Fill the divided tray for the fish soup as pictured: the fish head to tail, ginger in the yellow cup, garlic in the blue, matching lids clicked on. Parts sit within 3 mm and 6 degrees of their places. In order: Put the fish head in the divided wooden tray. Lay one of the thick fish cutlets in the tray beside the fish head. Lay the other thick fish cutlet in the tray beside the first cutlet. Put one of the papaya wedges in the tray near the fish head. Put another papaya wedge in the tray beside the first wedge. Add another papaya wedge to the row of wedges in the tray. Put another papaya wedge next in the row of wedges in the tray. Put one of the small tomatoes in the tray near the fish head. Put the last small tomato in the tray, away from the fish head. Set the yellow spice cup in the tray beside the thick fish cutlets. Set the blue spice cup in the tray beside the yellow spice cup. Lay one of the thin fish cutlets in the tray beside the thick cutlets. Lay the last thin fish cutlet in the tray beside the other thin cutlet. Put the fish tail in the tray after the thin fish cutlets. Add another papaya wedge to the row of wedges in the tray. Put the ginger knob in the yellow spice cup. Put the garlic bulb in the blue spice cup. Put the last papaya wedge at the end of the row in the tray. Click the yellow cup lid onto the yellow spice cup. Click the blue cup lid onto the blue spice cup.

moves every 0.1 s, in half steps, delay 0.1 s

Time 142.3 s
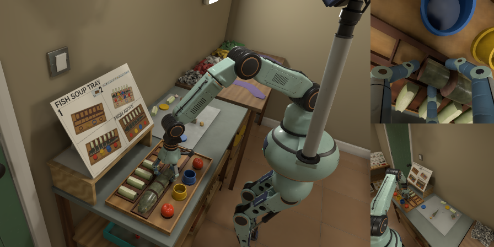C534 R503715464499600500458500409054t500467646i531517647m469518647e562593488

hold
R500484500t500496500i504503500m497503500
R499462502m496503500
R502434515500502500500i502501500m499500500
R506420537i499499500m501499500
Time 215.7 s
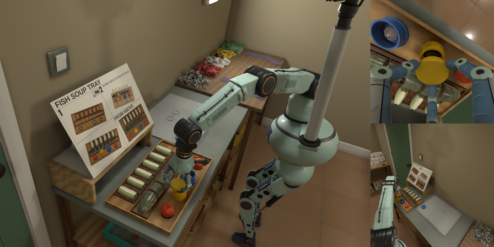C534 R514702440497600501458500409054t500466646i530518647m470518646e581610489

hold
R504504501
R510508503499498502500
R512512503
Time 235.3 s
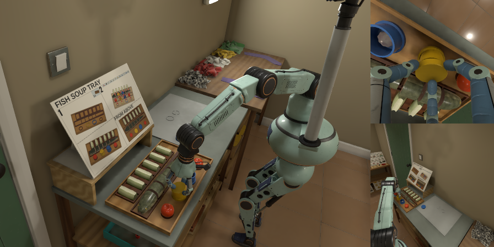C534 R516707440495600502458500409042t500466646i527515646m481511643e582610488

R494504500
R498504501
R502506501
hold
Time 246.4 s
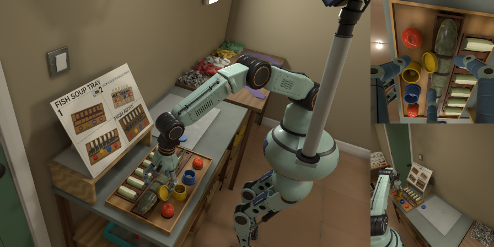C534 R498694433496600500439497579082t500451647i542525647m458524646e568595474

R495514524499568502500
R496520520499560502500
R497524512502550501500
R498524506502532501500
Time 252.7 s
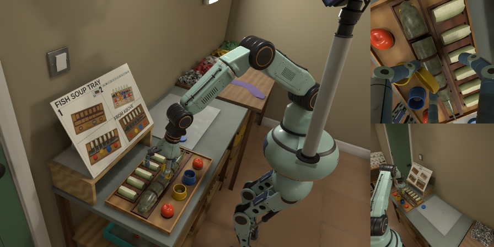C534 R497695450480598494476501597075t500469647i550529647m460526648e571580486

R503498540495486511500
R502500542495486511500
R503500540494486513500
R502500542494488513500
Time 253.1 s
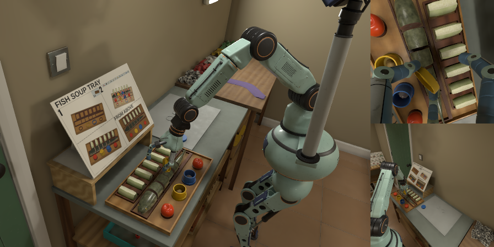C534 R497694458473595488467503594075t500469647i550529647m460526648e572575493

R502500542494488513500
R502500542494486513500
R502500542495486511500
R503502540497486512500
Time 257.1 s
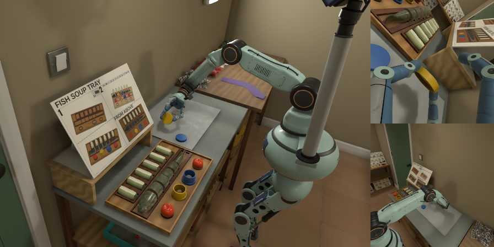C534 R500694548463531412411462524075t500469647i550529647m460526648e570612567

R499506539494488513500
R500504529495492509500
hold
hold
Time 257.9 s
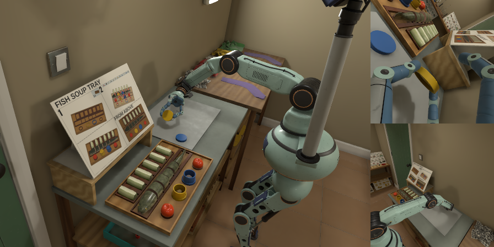C534 R500695556469524408412455518075t500469647i550529647m460526648e572625572

R499516518495490509500
R499528516495492509500
R500536506
R500536500
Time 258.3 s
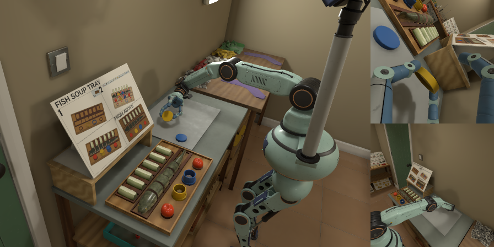C534 R500699559473521406414451514075t500469647i550529647m460526648e572636572

R500534500500500500500
R500524500
hold
hold
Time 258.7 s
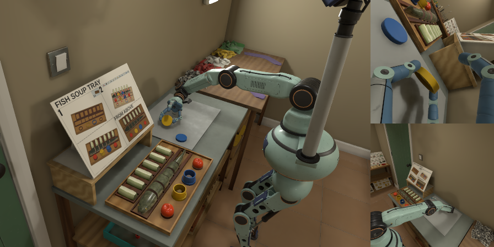C534 R500705559473521406414451514075t500469647i550529647m460526648e573645572

hold
R500504500
R500508500
R500510500
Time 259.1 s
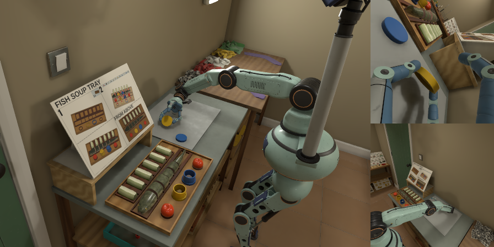C534 R500706559473521406414451514075t500469647i550529647m460526648e574646572

R500510500
R500510500
R500510500
R500508500
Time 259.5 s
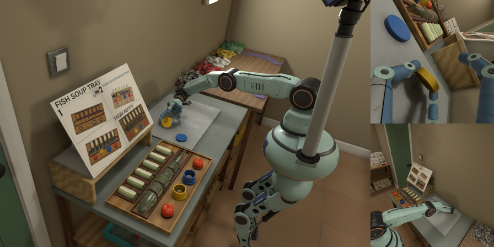C534 R500708559473521406414451514075t500469647i550529647m460526648e574649571

R500508500
hold
R500500500
hold
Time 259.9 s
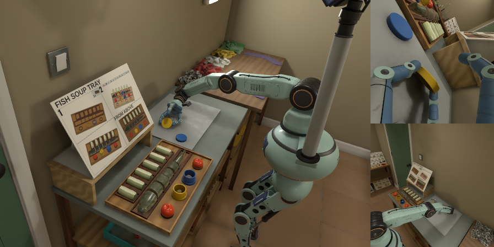C534 R500710559473521406414451514075t500469647i550529647m460526648e574651571

hold
hold
hold
hold
R499502502
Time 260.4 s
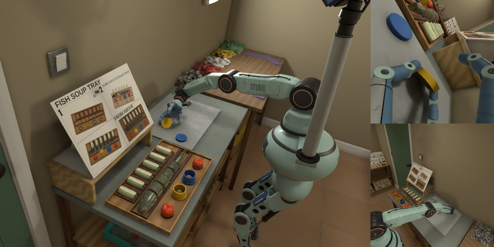C534 R500709559473521406414451514075t500469647i550529647m460526648e574651571

R501504504
R502504507
R502504507
R501504504
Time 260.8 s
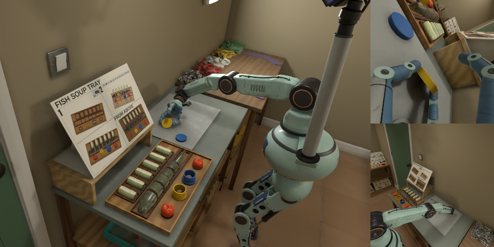C534 R501710560473521406414451514075t500469647i550529647m460526648e575653571

R501504504
hold
hold
hold
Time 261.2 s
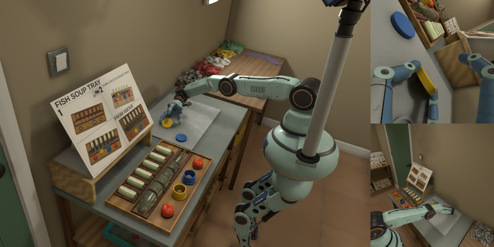C534 R501711561473521406414451514075t500469647i550529647m460526648e576655571

Rt500494500i499499500m494504500
hold
Rt500493501m494504500
Rt500493500m495502499
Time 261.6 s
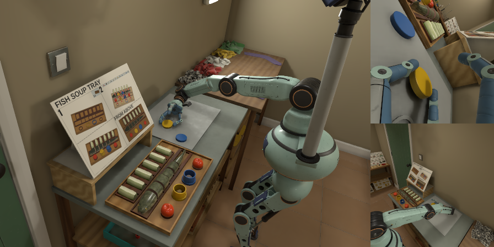C534 R501711561473521406414451514081t500464647i549528647m456529648e576655571

Rt500494500i499500500m498499499
Rm499498499
hold
Rt500499500m500498500
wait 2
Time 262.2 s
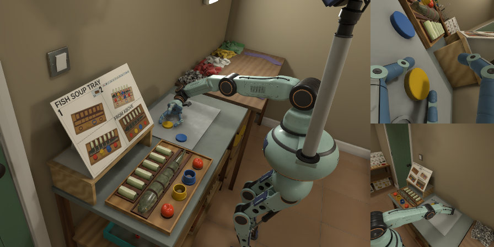C534 R501711561473521406414451514086t500457647i549528647m453528647e576655571

R500492500t500497500i491495500m503498500
R500482500
R500474500i496498500m503498500
R502468501i497498500m504498500
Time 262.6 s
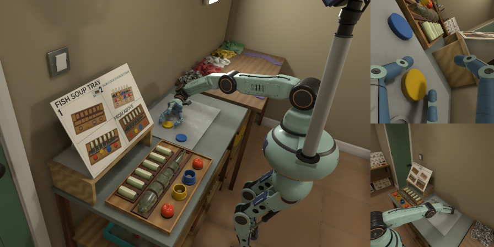C534 R501708561473520406414451514081t500455647i542525647m455526647e575652572

R502464501m504498500
R500464500t500501500m501499500
R500470500509500497500t500504499i494496499m505497499
R501478498518498495500t500499500i499499500m502499500
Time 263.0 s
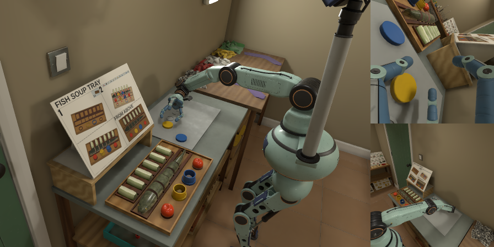C534 R501701561472521406414451514078t500455647i541524647m458524647e574641573

R501484498523498494500
R498488499528500492500
R498490499532500491500t500499500
R501490498534498489500
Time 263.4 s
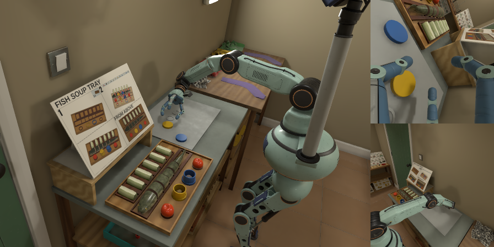C534 R501698561474540412411454506076t500454647i539523647m460523647e572625572

R500492500536498490500
R498490501539500489500
R498492499539500487500
R499492498541498487500
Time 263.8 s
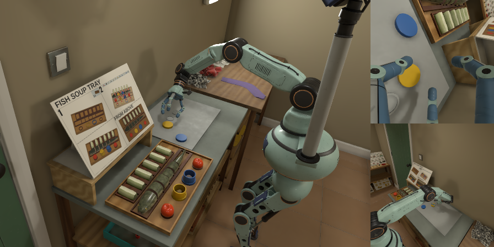C534 R500697561478564426408461494076t500454647i539523647m460523647e571608567

R496492499541498487500
R496492499543500488500
R497494497546500486500
R499494498546500486500
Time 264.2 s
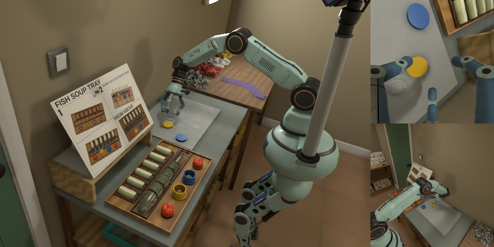C534 R500696562485585450405473483076t500454647i540523647m460523647e571594558

R496494499548500485500
R496496499548500485500
R494496498548498485500
R495496496546498486500
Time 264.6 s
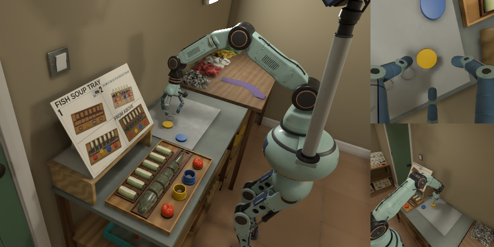C534 R500696562495598483403490476076t500454647i540523647m461523647e570586547

R497498497529500492500
hold
hold
hold
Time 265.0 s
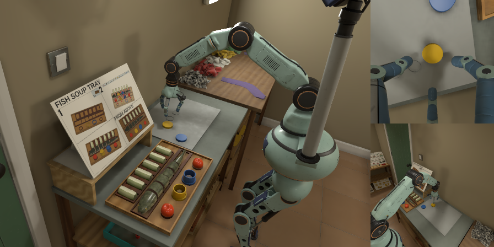C534 R499695563499600500403499475076t500454647i540523647m461523647e568584540

hold
hold
hold
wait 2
R499510496t500502499i497498499m503498499
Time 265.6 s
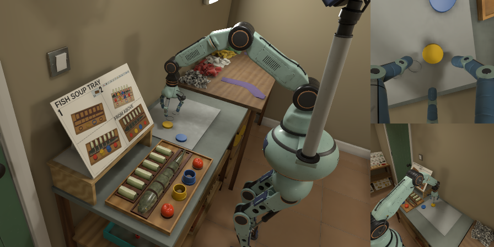C534 R499695563499600500403499475076t500454647i540523647m461523647e568584540

R500524494t500506499i492496498m507495498
R499544496500498500500t500502500i497499500m502498500
R501556498t500505500i494497499m506496499
R500550500500498500500t500500501i502501501m498501501
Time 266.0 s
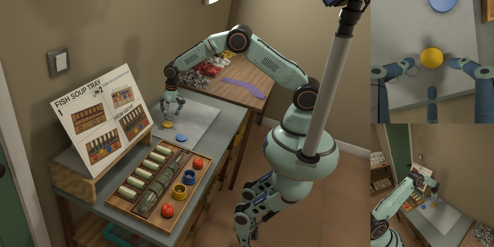C534 R499702562499600500403499475067t500458646i535520646m465520646e566587540

R500536500
R500518500
Rt500499500
hold
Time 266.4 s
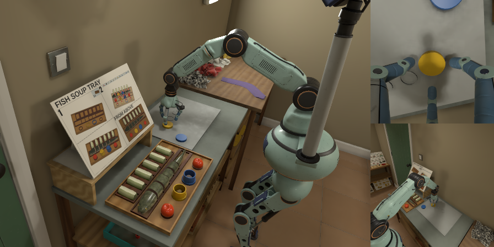C534 R499709562500600500403500474068t500458647i536521647m464521647e564592541

hold
hold
R498510499
R498522499
R500530500
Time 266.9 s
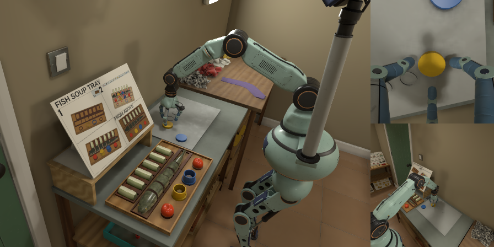C534 R499710562499600500403499474069t500458647i536521647m463521647e564592541

R500530500
R500524500
R500518500
hold
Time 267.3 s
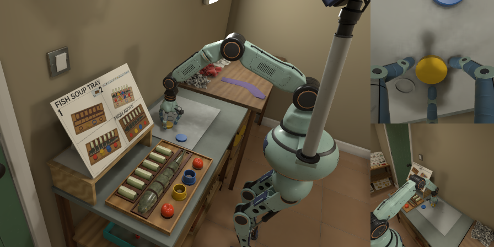C534 R499716562500600500403500474069t500458647i536521647m463521647e562597542

hold
hold
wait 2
R500504500
R500506500
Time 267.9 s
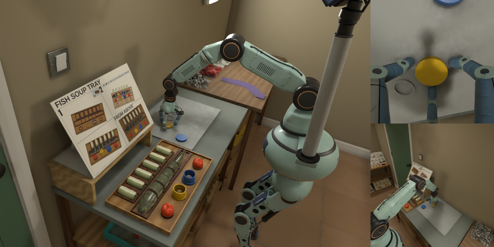C534 R499717562499600500403499474069t500458647i536521647m463521647e562597542

R500504500502498501500
R500500500500500500500
hold
hold
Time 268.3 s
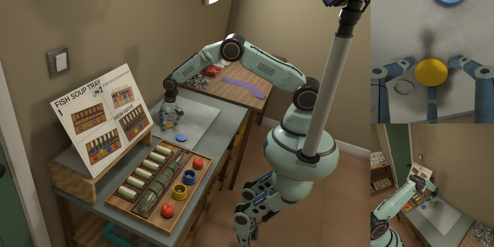C534 R499717562499600500404499474069t500458647i536521646m463521647e562597542

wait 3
Rt500512500i490494500m510494500
Rt500503499i496498499m504498499
Rt500507499i491495498m509495498
Rt500508498i489494497m511494497
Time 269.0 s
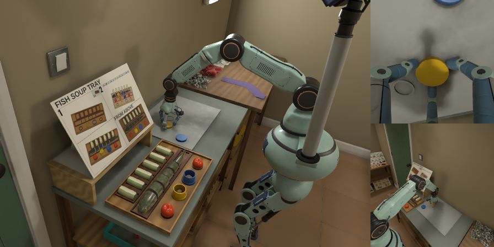C534 R499717562499600500403499474057t500463646i531518646m468518646e562597542

hold
hold
hold
R500484500
R500462500
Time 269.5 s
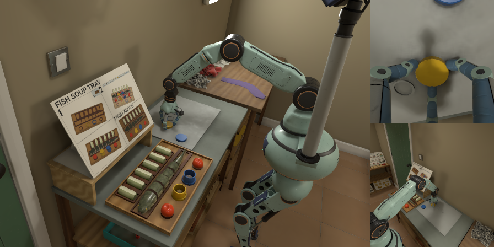C534 R499717562499600500403499474054t500465646i530518646m470517646e562598542

R502436492
R505422476
R508434438
R513458402
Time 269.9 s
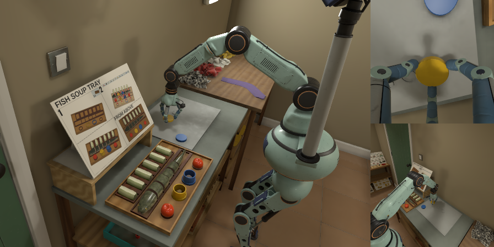C534 R499703558499600500403499474054t500465646i530518646m470517646e565588540

R514480383501498498500
R515492381
R517498380
R517498380
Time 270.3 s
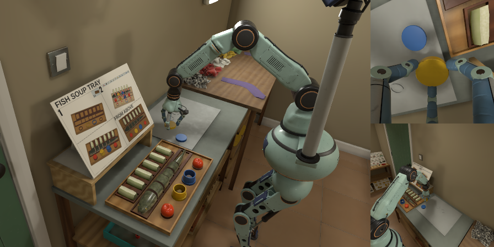C534 R503699532499600501404499473054t500465646i530518646m470517646e568579527

R515500379
R516500377500500500500
R517500380
R515498379
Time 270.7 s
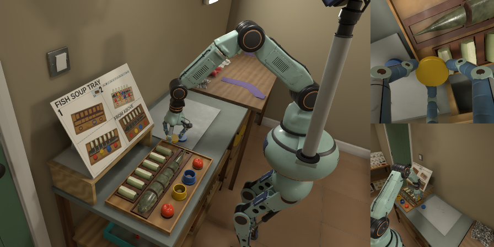C534 R506699506499600501404500473054t500465646i530518646m470517646e569576514

R516500377
R515500379
R517500380
R516500382
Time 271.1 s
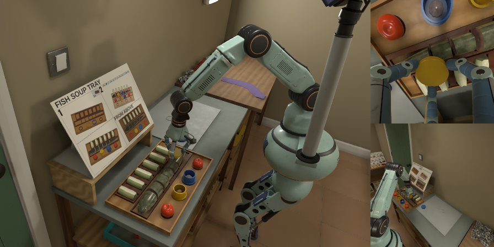C534 R510698479499600501404500473054t500465646i530518646m470517646e570576500

R517502380
R516504382
R514508396
R511512414
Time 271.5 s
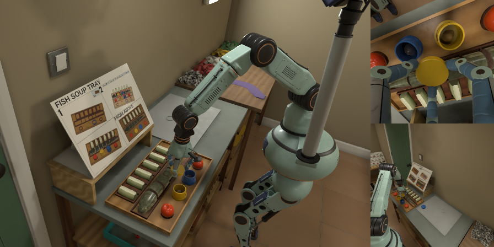C534 R514699453499600501404500473054t500465646i530518646m470517646e571579486

R506516443
R503516468
R502510486
Ri491494497m510496497
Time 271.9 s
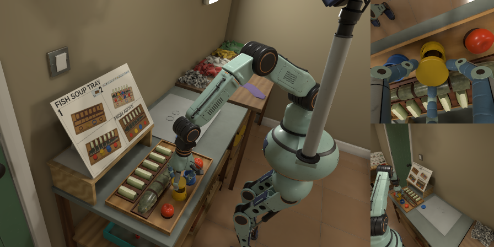C534 R515702442499600501404500473054t500465646i530518646m470517646e572584478

hold
hold
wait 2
R499500502
hold
